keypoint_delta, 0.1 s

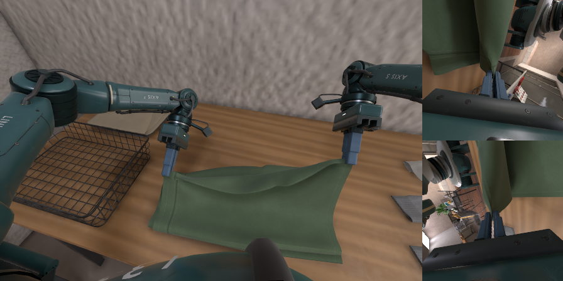R 328 331 290, -19 67 -72, 17 75 65, 6. L -119 404 309, -20 59 -78, -15 -80 -58, 5. Base. Head 14 43. Camera 1305, 0 68 73, 100 0 0

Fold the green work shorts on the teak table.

R500505505500499497502505503 L500505505499493495501501500 B500500500 E500501
